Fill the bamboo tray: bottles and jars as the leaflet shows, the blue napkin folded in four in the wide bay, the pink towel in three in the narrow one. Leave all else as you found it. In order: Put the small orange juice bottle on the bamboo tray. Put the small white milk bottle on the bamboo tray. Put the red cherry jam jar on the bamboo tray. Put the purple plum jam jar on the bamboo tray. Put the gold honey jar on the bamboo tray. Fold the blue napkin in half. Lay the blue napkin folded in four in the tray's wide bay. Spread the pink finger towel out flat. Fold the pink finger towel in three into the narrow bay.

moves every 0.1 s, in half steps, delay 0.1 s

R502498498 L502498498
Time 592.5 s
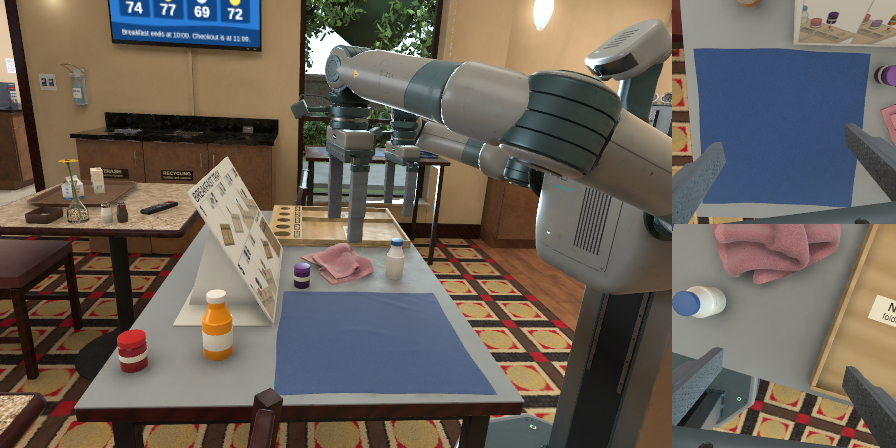C517 R545576537500600500475500597128e567530615 L506559435500600500475500597128e563506373

R502492498 L502492498
R502478498e498482498 L504478498e498484504
R502460498e498464498 L504460498e498466504
R504446498e498450498 L504446498e498452504
R504442498e498448498 L504444498e498450504
R502450498e498452500 L502450498e498454504
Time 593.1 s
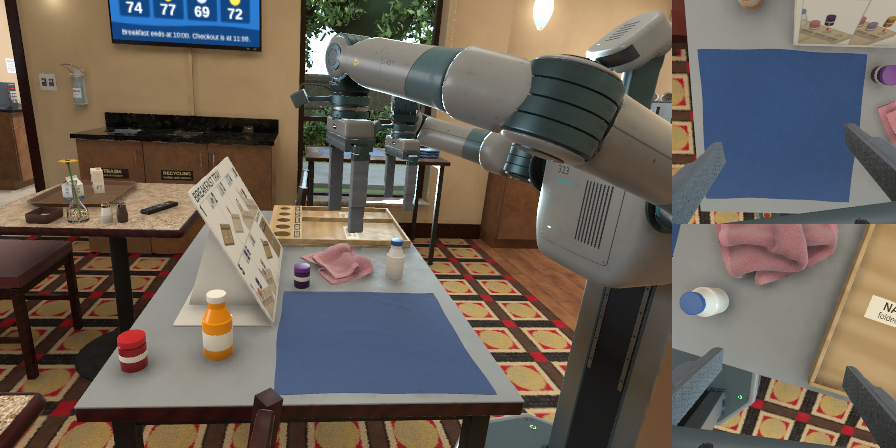C517 R545571536500600500475500597128e567525615 L506554435500600500475500597128e563501373

R502466498e498464500 L502466500e496466502
hold
L502496498
hold
hold
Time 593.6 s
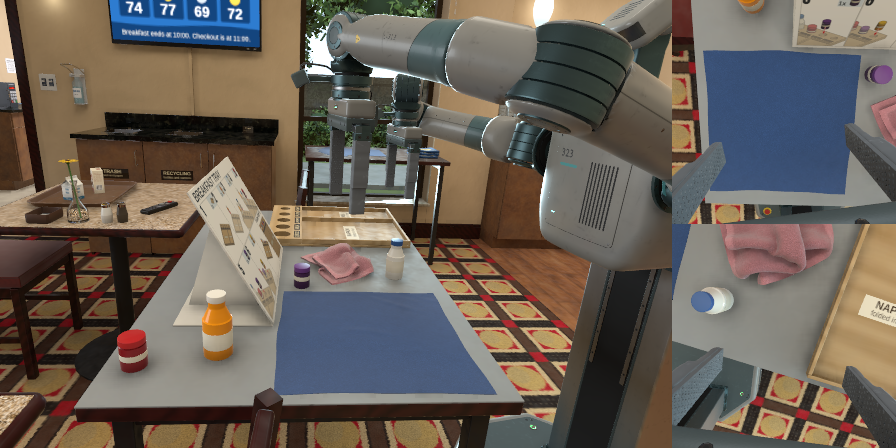C517 R545564536500600500475500597128e567518615 L506547435500600500475500597128e563494373

hold
hold
L505498488
L508500473500500502500
L514502443500500504500
L520502415500500506500
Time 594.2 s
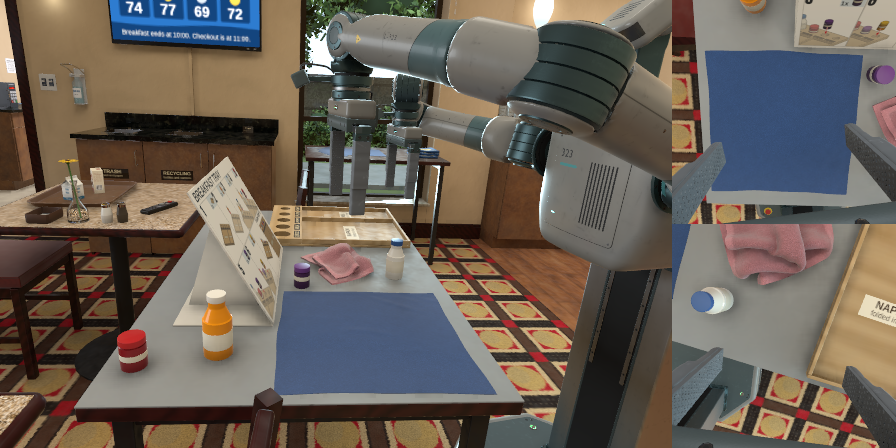C517 R545564537500600500475500597128e567518615 L506548434500600500475500597128e563494371

L524504392499500508500
L527504378497500508500e553512404
L528506372497500508500e559512404
R502498500 L528504370497500508500e565510407
L528504370497500508500e569512409
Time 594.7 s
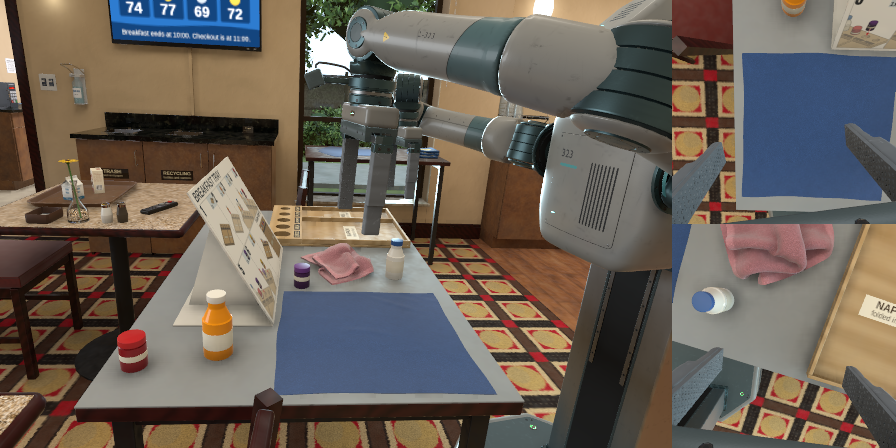C517 R545564536500600500475500597128e567518615 L511549412494600499475500597128e573496352

L528504370498500506500
L528506370498500506500
L528506370497500508500
L528506370497500508500
L530506368497500508500e579522432
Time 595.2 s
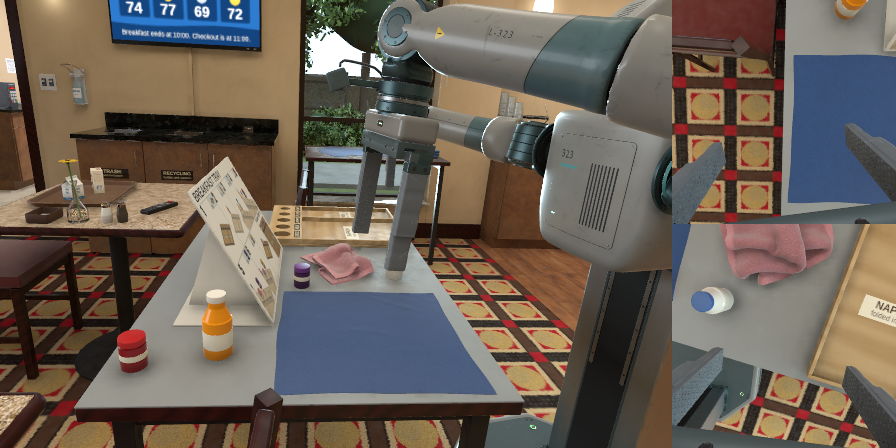C517 R545564536500600500475500597128e568518615 L516550384489599497476500597128e589500333

L530506368497500508500e581518438
L528506370497500508500
L528504370497500508500
L528506370497500508500
L528506370497500508500
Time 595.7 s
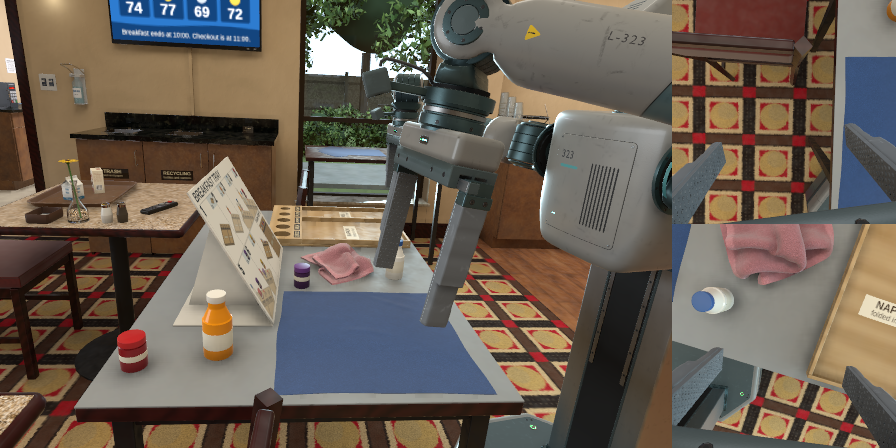C517 R545564536500600500475500597128e568518615 L521552358483599496476500597128e607505319

L528506370497500508500e573522463
L528504372497500508500e569518469
L528504372497498508500e564518473
L528504372497498510500e558520476
L528506372495500508500e556520480
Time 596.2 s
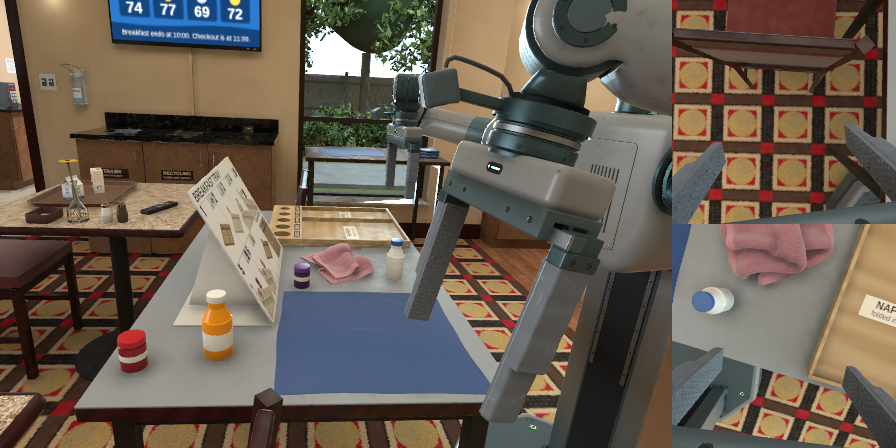C517 R545564536500600500475500597128e568518615 L527553327477597495476499597128e623510311

L527506380495500508500e549520484
L524504392495500508500e535512489
L518502417
L512500445
L508498473
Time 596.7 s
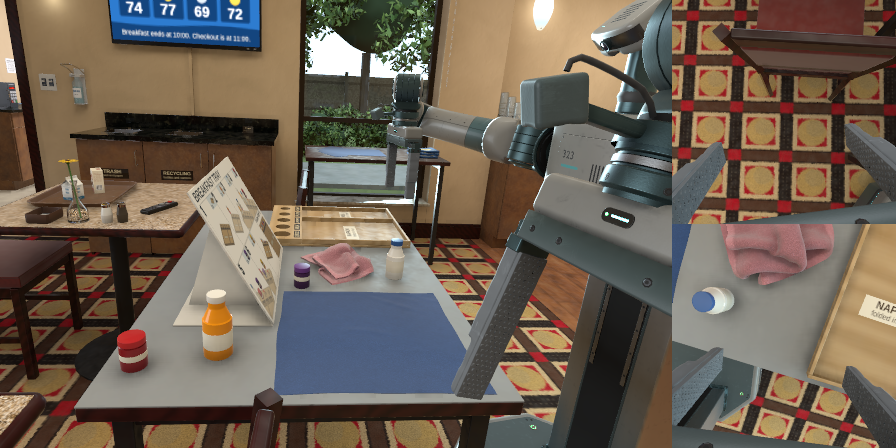C517 R546564536500600500475500597128e567519615 L532555302472596493476500597128e633513307

hold
hold
L502498502500500502500
hold
hold
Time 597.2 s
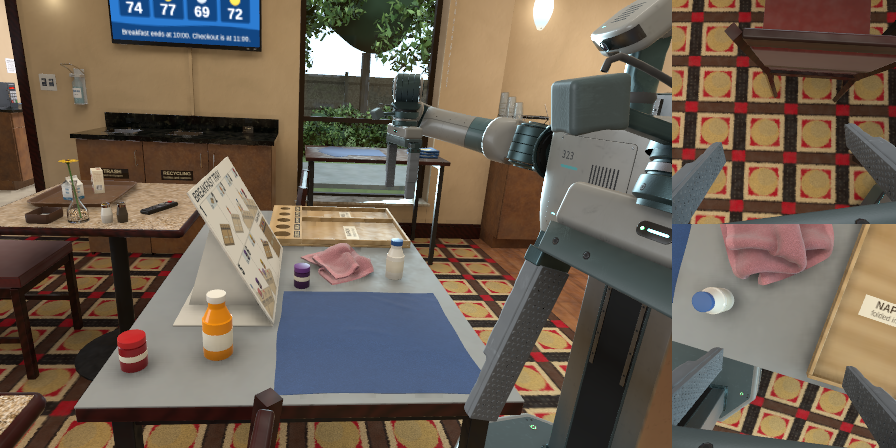C517 R545564536500600500475500597128e567519615 L533555299471596493476500597128e635514307

B500500499
B501497492
B503492479
B505485464
B506479451
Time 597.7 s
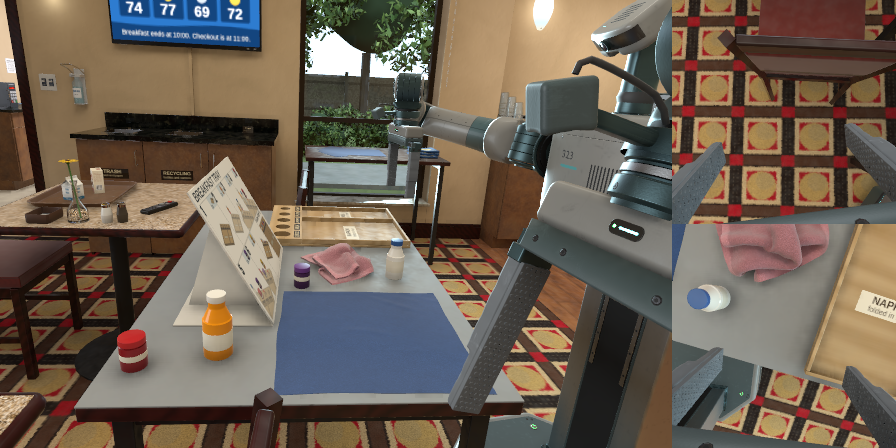C517 R546564538500600500477500597128e570519619 L530555301470595494477499597128e630514309

B507475440
B508472432
B509470427
B508469425
B508470427
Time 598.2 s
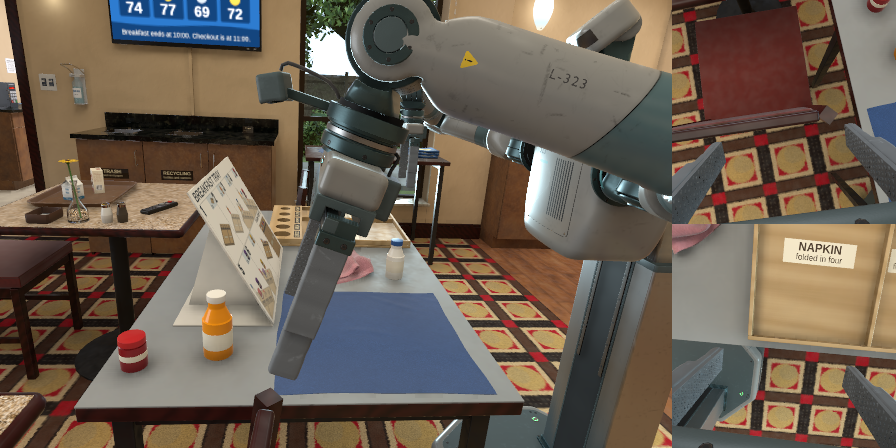C517 R558564576500600500500500600128e598519647 L487555349470595501501500600128e588514332

B508472432
B507476441
B505480451
B504486465
B503492480
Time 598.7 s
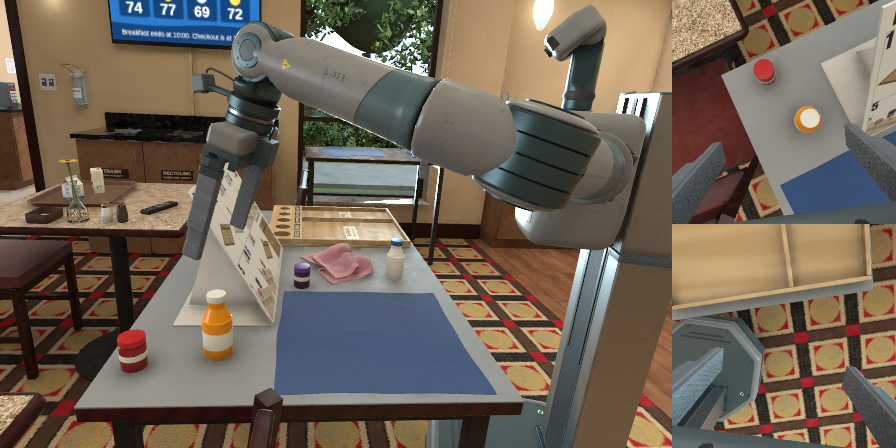C517 R578564610500600500523500597128e634519669 L457555406471595507524500597128e551514365

hold
hold
L500500496
hold
hold
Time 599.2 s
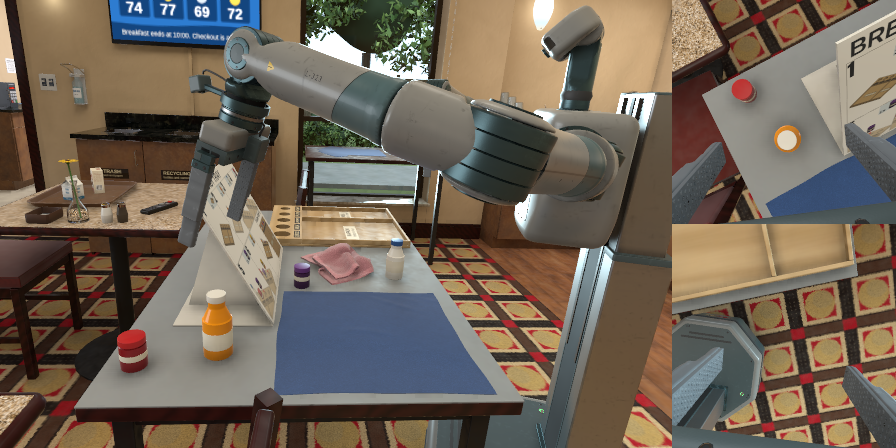C517 R581564614500600500527500596128e640519672 L453555413471595508527500596128e546514371

L502510502500500500495
L502528500500500500482
L502556498
L502580500500500500485
L502598500
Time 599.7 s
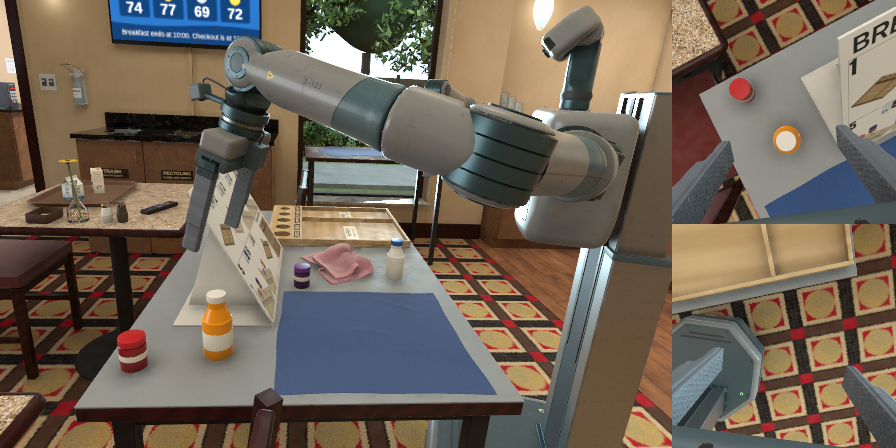C517 R582564614500600500527500596128e640519672 L453558414471595508527500596110e546515370

L502606500500498500486
L502608500e500532496
L502606502500500500493e500528498
L502600502
L502588502
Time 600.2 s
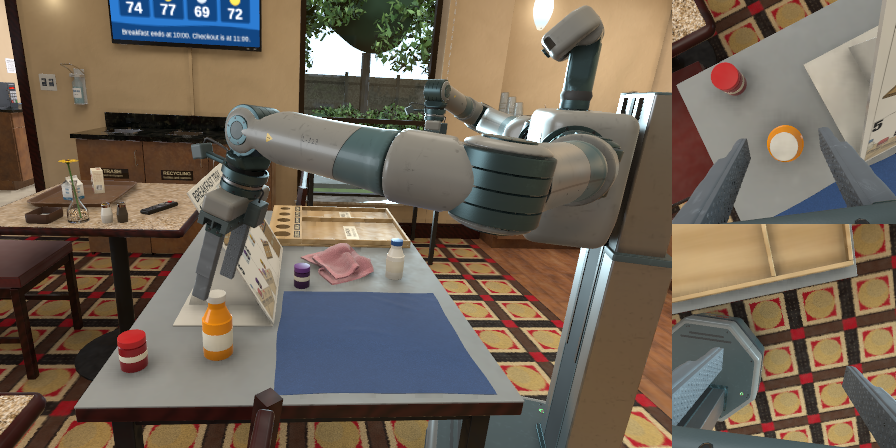C517 R581564614500600500527500596128e640519672 L453582414472596508526500596074e547523368

L502576500
L502568500
L502556498
L502542500
L502524500
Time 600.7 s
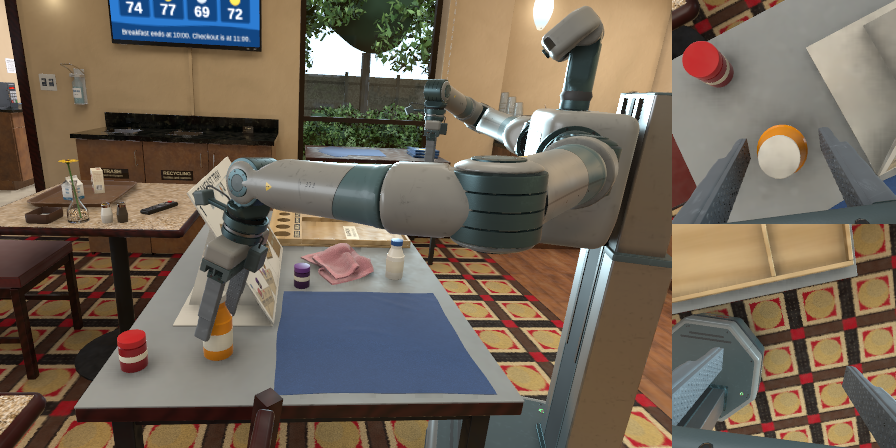C517 R581564614500600500527500596128e640519672 L453598414472596508527500596074e547528368

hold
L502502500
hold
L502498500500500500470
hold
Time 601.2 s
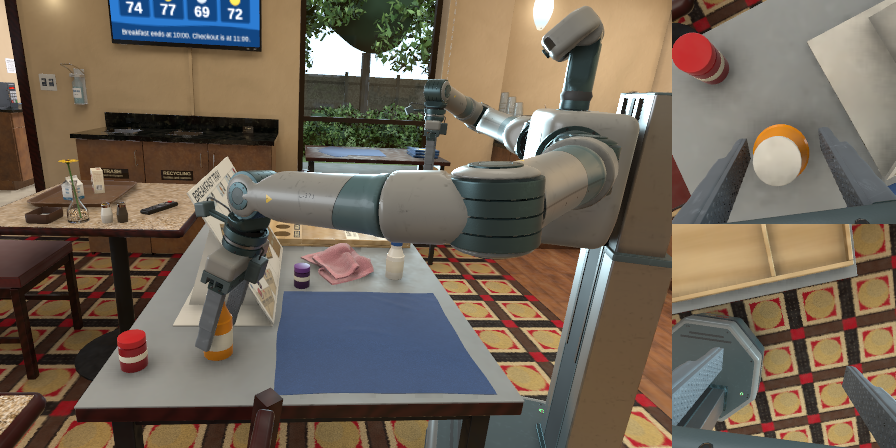C517 R581564614500600500527500596128e640519672 L453603414472596508527500596074e547529368

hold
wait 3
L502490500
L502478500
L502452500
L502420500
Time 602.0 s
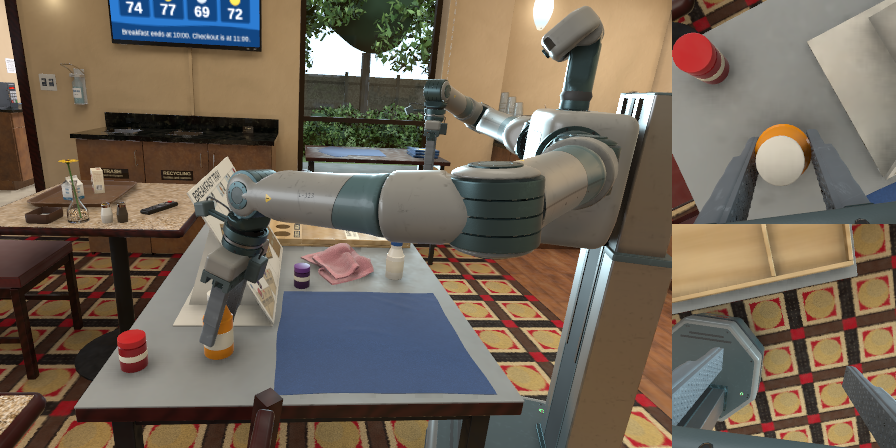C517 R581564614500600500527500596128e640519672 L453602414472596508527500596049e547529368

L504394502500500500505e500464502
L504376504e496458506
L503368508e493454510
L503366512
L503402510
